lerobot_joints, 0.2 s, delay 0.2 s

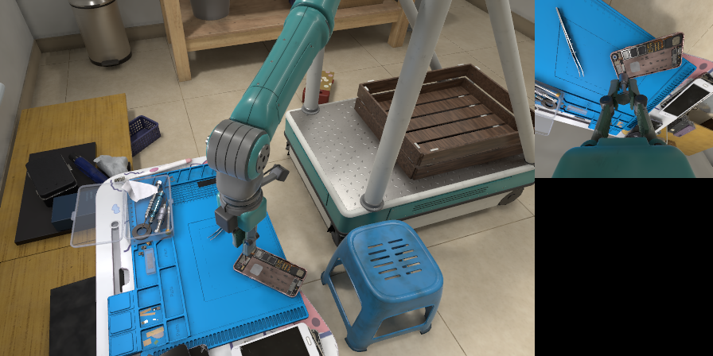R joints -47 41 33 0 -74 -164, 777 506 82, 0 -1 -100, -51 86 -1, 14. Camera 859 895 673, -21 -66 -72, -95 30 1
{"j1.pos": -46.9, "j2.pos": 41.4, "j3.pos": 32.9, "j4.pos": -0.4, "j5.pos": -74.3, "j6.pos": -163.9, "grip.pos": 15}

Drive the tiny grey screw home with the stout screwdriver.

{"j1.pos": -46.8, "j2.pos": 41.8, "j3.pos": 31.5, "j4.pos": -0.4, "j5.pos": -73.3, "j6.pos": -163.9, "grip.pos": 5}
